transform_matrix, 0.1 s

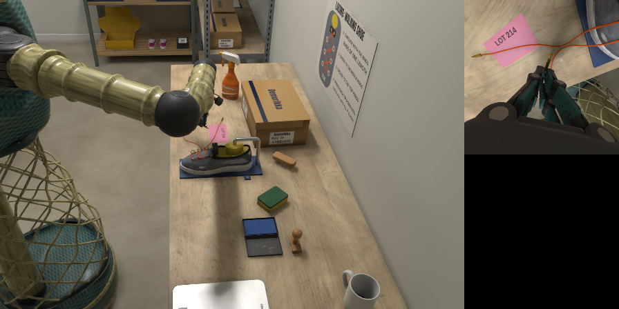R 633 -338 107, -1 14 -99, -99 -14 -1, 4. Base. Camera -181 -1414 1032, 53 57 -63, 75 -66 4
matrix: 0.135 -0.991 -0.012 0.633 -0.981 -0.135 0.140 -0.338 -0.140 -0.007 -0.990 0.107; gripper: 0.004
base: 0.000 0.000 0.000

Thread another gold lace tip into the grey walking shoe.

matrix: 0.005 -1.000 0.002 0.591 -0.978 -0.005 0.210 -0.372 -0.210 -0.003 -0.978 0.122; gripper: 0.003
